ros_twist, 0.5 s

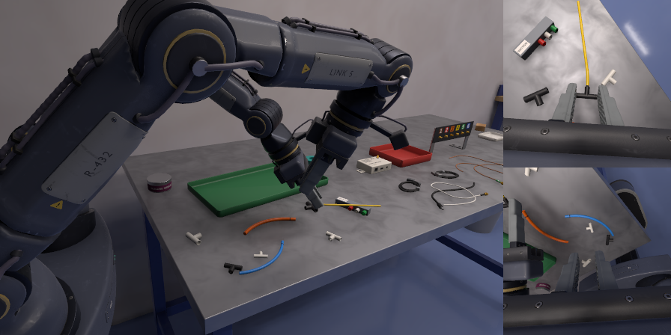R 531 -107 176, -31 24 -92, -50 -87 -6, 20. L 623 4 74, 53 -25 -81, -43 -90 0, 28. Camera 255 -583 427, 31 87 -38, 95 -32 3

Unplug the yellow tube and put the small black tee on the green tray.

right_twist: {linear: {x: 0.098, y: 0.074, z: -0.130}, angular: {x: 0.14, y: 0.34, z: -0.45}}
right_gripper: {position: 0.020}
left_twist: {linear: {x: -0.149, y: -0.037, z: 0.001}, angular: {x: 0.00, y: 0.01, z: -0.60}}
left_gripper: {position: 0.000}
